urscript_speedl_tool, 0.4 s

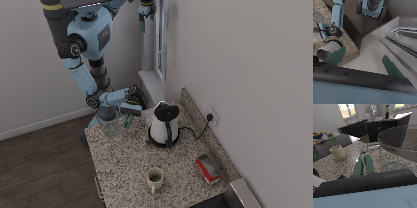R -154 1203 832, -21 20 -96, -98 -1 21, 9. L -42 854 1244, 0 100 0, 39 0 92, 110. Camera 2250, 0 77 63, 100 0 0

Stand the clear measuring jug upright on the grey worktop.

speedl(in_tool([-0.081, -0.002, 0.039, -0.17, 0.00, 0.03]), a=5) # right
rq_move(255) # right
speedl(in_tool([0.000, 0.000, 0.000, 0.00, 0.00, 0.00]), a=5) # left
rq_move(0) # left
